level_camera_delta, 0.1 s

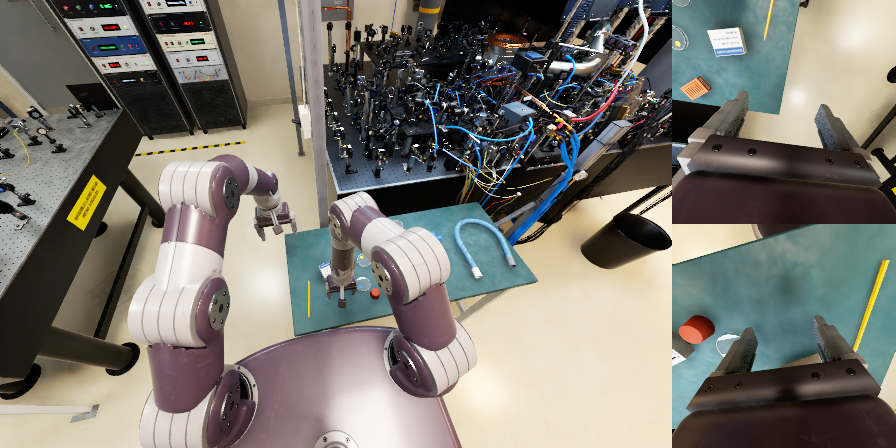R 21 877 345, 0 100 0, -98 0 -18, 80. L -190 656 463, 0 100 0, -98 0 -20, 94. Base. Camera 918, 0 79 61, 100 0 0

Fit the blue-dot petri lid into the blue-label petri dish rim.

R505498503500498500500 L500500500 B500500500
